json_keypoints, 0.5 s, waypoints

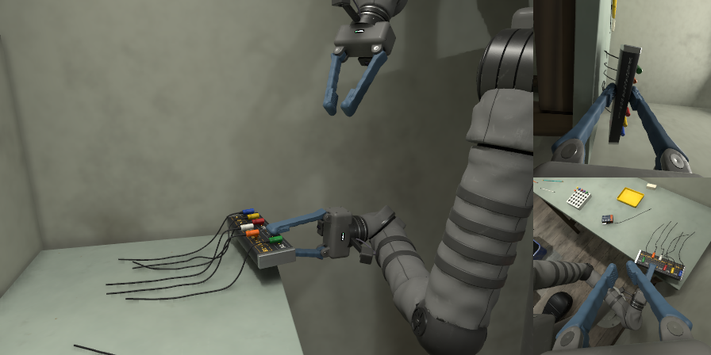R 327 271 313, -9 64 -76, 99 14 0, 18. L 438 337 50, 40 91 9, -3 -8 100, 24. Camera -161 899 417, 71 -65 -28, -69 -73 -5
{"right": {"points": [338.0, 194.2, 404.3, 308.3, 268.1, 312.6, 346.0, 273.4, 312.5]}, "left": {"points": [391.0, 226.8, 40.2, 437.7, 334.8, 72.4, 439.2, 338.3, 28.5]}}

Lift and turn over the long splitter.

{"right": {"points": [337.8, 194.4, 404.5, 308.0, 268.1, 312.6, 345.8, 273.4, 312.5]}, "left": {"points": [359.0, 299.6, 87.5, 446.5, 379.5, 108.9, 447.9, 380.8, 89.0]}}
